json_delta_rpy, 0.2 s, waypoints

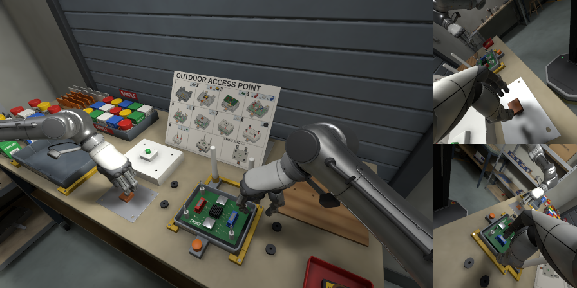R 554 -249 121, 1 0 -100, -16 99 0, 23, tips 14 24 134, 16 78 135, 7 47 80, -11 44 71. L 559 172 58, 0 0 -100, 15 99 0, 39, tips 14 -23 134, 26 -78 135, 6 -78 135, -11 -43 71. Base. Camera 262 -271 573, 71 28 -64, 32 -95 -6

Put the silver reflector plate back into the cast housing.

{"right": {"position": {"x": 37.4, "y": -53.0, "z": -32.3}, "rotation": {"roll": -0.1, "pitch": 0.0, "yaw": 14.3}, "thumb": {"thumb_x": 0.4, "thumb_y": 0.5, "thumb_z": -0.1}, "index": {"index_x": -0.3, "index_y": 0.1, "index_z": 0.0}, "middle": {"middle_x": -0.1, "middle_y": 0.4, "middle_z": -0.5}, "ring": {"ring_x": 0.0, "ring_y": -0.6, "ring_z": -0.1}}, "left": {"position": {"x": -0.3, "y": 0.8, "z": -0.2}, "thumb": {"thumb_x": 0.2, "thumb_y": -0.2, "thumb_z": -0.3}, "middle": {"middle_x": 0.0, "middle_y": 0.2, "middle_z": 0.0}, "ring": {"ring_x": 0.0, "ring_y": 0.3, "ring_z": -1.3}}, "base": {"forward": 0.2, "left": -0.1, "turn_left": 0.0}}
